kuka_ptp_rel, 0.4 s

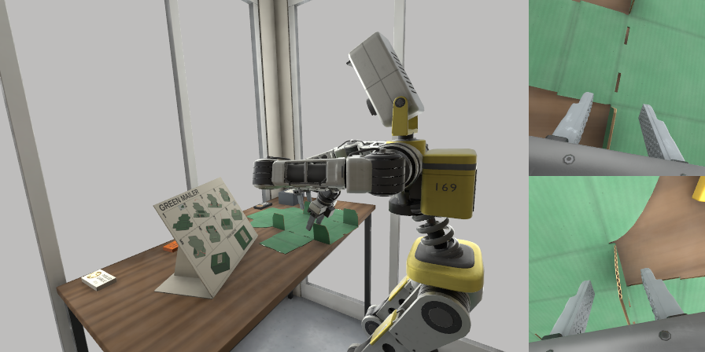R joints 92 32 -113 56 -66 85 27, 529 -266 51, -24 9 -97, -15 -99 -6, 56. L joints 90 16 -106 126 -128 81 109, 354 -9 68, 46 -13 -88, -16 -99 6, 55. Torso joints 373. Base. Camera -95 848 438, 62 -77 -17, -79 -61 -7

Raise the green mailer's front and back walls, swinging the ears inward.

R: PTP_REL {A1 -1.50, A2 -6.86, A3 -3.18, A4 -12.57, A5 3.46, A6 5.92, A7 -5.37}
L: PTP_REL {A1 0.07, A2 -7.41, A3 -4.32, A4 9.10, A5 -6.00, A6 12.86, A7 14.30}
SET_torso({t1 -4.7})
